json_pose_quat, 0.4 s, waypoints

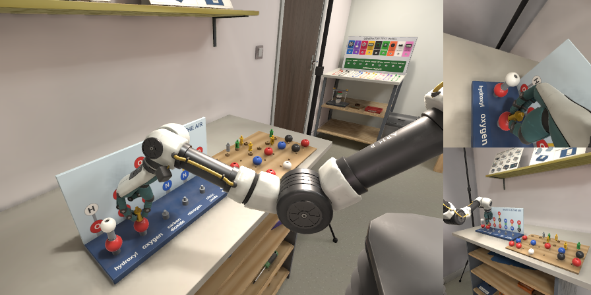R 637 -136 92, 1 0 -100, 87 49 1, 11, tips 15 34 123, 24 59 125, 6 60 124, -10 43 56, -22 42 51. Base. Camera 280 228 520, 29 -84 -46, -95 -32 -2
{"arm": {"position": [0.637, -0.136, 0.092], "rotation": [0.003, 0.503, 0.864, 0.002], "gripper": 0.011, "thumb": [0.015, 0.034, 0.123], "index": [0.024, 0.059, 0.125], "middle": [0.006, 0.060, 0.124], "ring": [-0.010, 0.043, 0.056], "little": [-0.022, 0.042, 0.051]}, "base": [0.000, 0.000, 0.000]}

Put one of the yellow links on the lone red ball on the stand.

{"arm": {"position": [0.635, -0.136, 0.082], "rotation": [0.002, 0.503, 0.864, 0.000], "gripper": 0.000, "thumb": [0.016, 0.051, 0.118], "index": [0.023, 0.051, 0.122], "middle": [0.005, 0.052, 0.121], "little": [-0.021, 0.041, 0.052]}}
